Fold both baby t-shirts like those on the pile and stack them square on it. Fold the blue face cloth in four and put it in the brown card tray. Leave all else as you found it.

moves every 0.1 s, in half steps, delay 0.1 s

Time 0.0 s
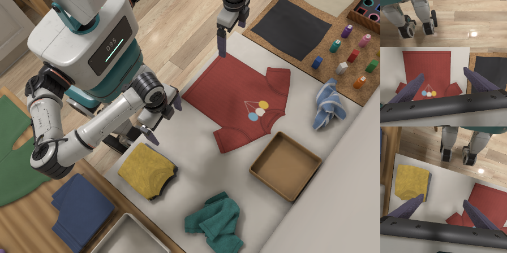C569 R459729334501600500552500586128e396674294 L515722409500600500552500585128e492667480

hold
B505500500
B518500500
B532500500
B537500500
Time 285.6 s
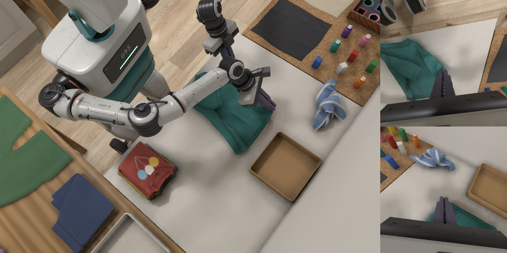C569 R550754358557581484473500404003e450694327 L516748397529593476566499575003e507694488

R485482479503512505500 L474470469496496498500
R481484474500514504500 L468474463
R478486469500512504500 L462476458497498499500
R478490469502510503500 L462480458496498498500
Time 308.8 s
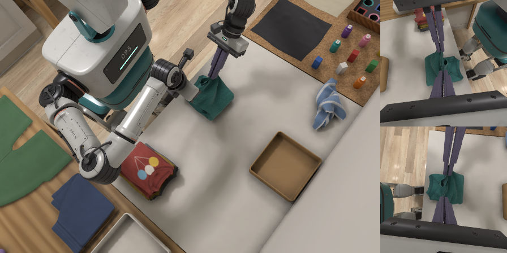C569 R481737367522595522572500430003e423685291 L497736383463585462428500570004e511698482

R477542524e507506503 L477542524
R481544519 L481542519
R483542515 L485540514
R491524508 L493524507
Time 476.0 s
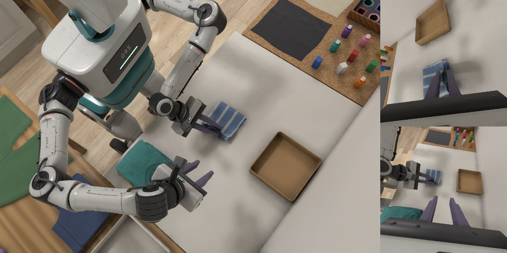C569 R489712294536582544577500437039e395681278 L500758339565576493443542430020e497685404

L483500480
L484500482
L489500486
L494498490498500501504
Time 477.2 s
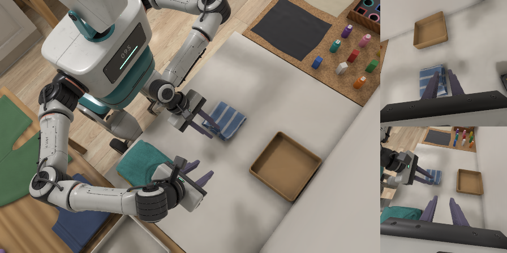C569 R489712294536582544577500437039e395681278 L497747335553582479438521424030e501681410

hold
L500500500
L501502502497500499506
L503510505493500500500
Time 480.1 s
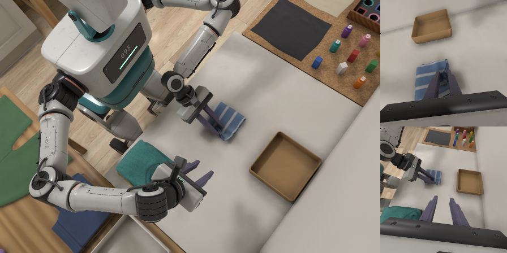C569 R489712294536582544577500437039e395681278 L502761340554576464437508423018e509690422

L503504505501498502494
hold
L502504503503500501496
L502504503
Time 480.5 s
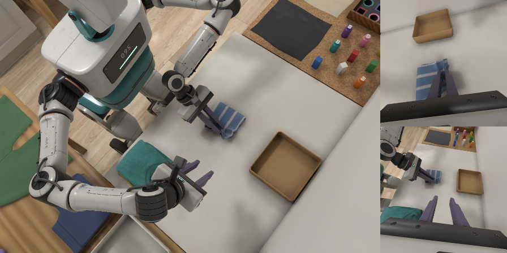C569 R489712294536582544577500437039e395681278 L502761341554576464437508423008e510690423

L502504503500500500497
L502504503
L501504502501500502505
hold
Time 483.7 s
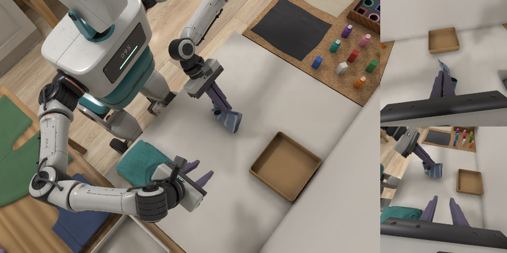C569 R489712294536582544577500437039e395681278 L509735349549577459436500423004e512678442

hold
hold
hold
hold
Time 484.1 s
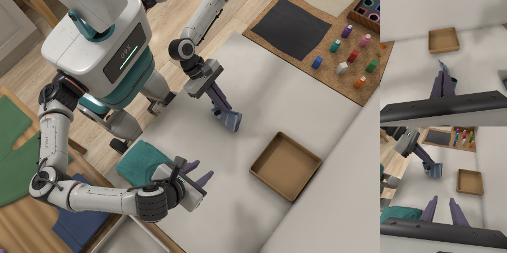C569 R489712294536582544577500437039e395681278 L509735349550577460437500423004e512678442

L500500500
hold
hold
hold
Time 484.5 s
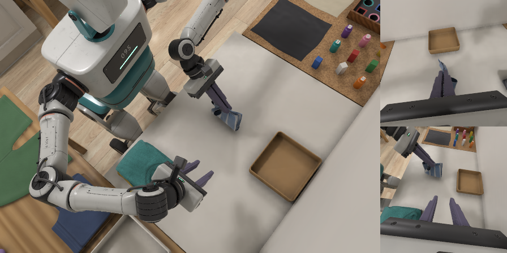C569 R489712294536582544577500437039e395681278 L509735349550577460437500423004e512678442

hold
hold
hold
hold
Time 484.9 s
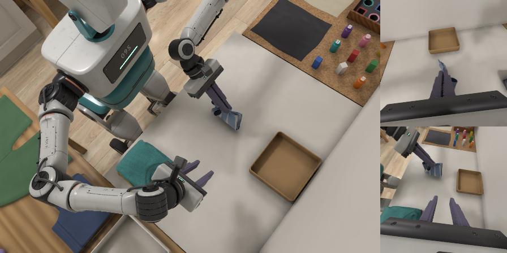C569 R489712294536582544577500437039e395681278 L509735349550577460437500423004e512678442

hold
hold
hold
hold
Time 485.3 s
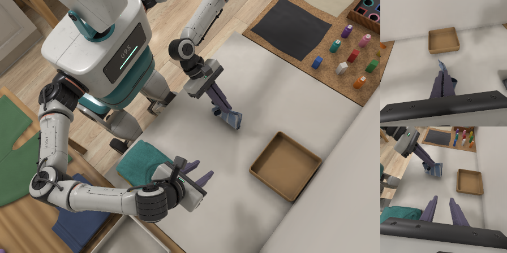C569 R489712294536582544577500437039e395681278 L509735349550577460437500423004e512678442

hold
hold
hold
hold
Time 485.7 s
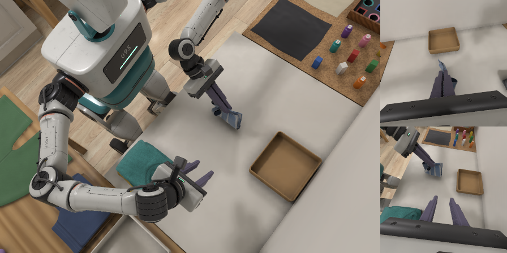C569 R489712294536582544577500437039e395681278 L509735349550577460437500423004e512678442

hold
hold
hold
hold
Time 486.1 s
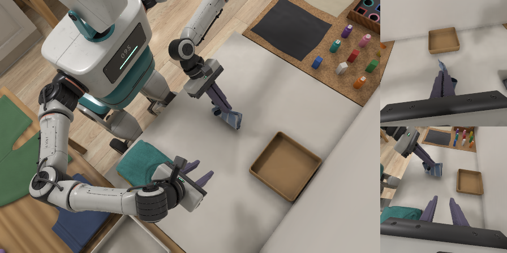C569 R489712294536582544577500437039e395681278 L509735349550577460437500423004e512678442

hold
hold
hold
hold
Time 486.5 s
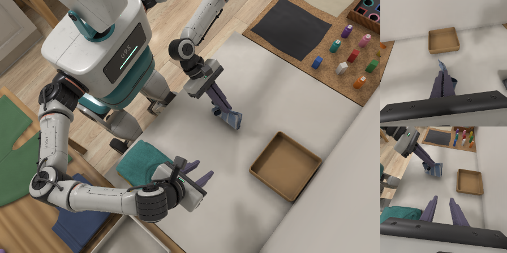C569 R489712294536582544577500437039e395681278 L509735349550577460437500423004e512678442

L503484498
L507466493499500498500
L513462490
L516466488
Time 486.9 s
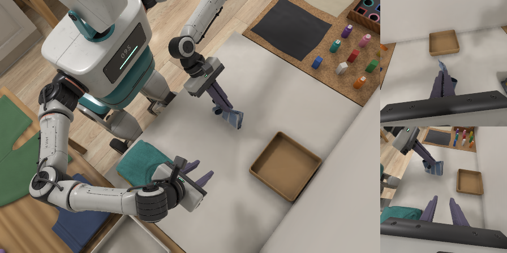C569 R489712294536582544577500437039e395681278 L510730348550576459437500423004e511677442

L518470484497500499500
L522474482
L529478478499500498500
L532480471499500498500
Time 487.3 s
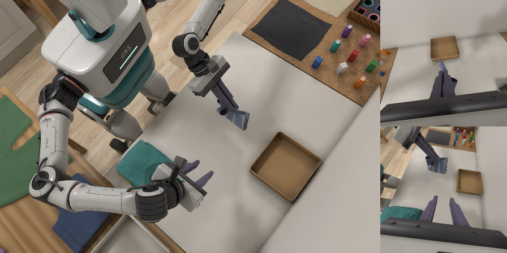C569 R489712294536582544577500437039e395681278 L515724344550576459437500423004e511675441

L537482465498500497500
L541486460
L546490457
L547492454497500499500
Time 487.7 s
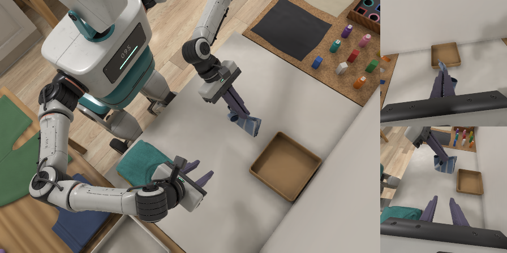C569 R489712294536582544577500437039e395681278 L524720336551575458437500423004e510675437

L547496454494500499500
L546498453494500499500
L548500449496500500500
L549498446494500501500
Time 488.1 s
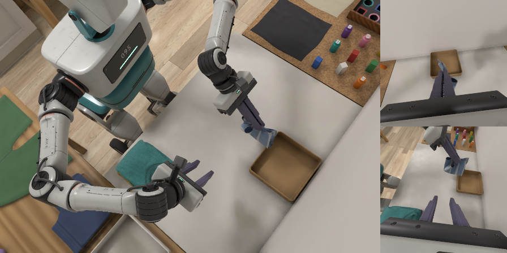C569 R489712294536582544577500437039e395681278 L534720326551574457437499422004e509678430

L548498444493500500500
L545500447493500500500
L538500451493500500500
L529500456493500500500
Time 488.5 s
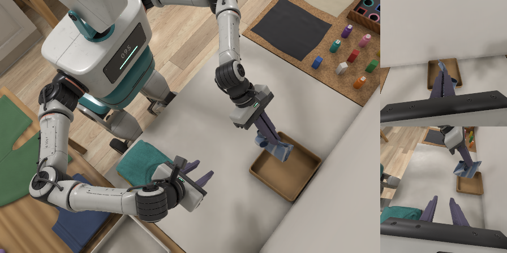C569 R489712294536582544577500437039e395681278 L544720314551573454437495422004e506681420

L522500460494500501500
L517502463495500503500
L515508467495500503500
L511510468494500501500
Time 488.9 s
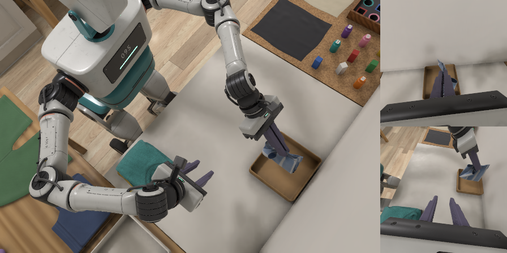C569 R489712294536582544577500437039e395681278 L549720305549572451437491423004e502684412

L505512471493500504500
L500514477493500504500
L496516482
L492518484497500502500
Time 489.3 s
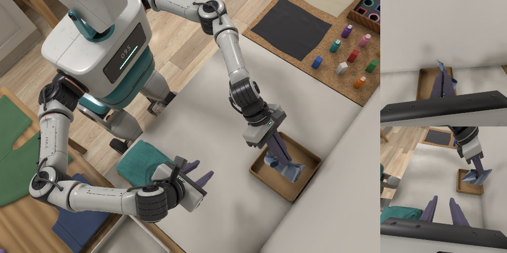C569 R489712294536582544577500437039e395681278 L550723300548571448438486423004e500687406

L492524486
L493528488497500502500
L493530488
L492528491497500502500
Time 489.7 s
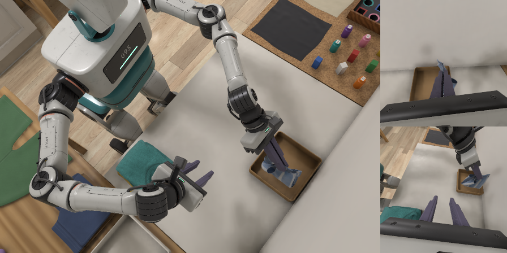C569 R489712294536582544577500437039e395681278 L548729296547571447438484423004e499690405

L494518494
L499506498
hold
hold
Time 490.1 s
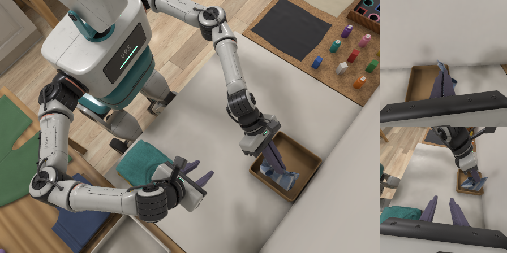C569 R489712294536582544577500437039e395681278 L548732295546571446438482424004e499692404

hold
hold
hold
L499502498
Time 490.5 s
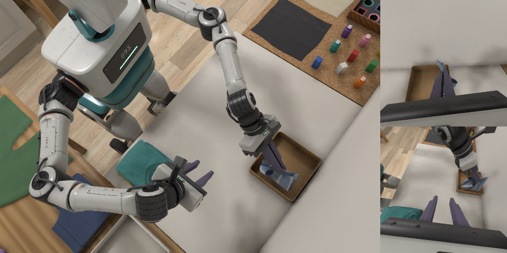C569 R489712294536582544577500437039e395681278 L548732295546571446438482424004e499692404

L496510498499500503500
L496518498498500504500
L497520499497500502500
L500522500497500502500
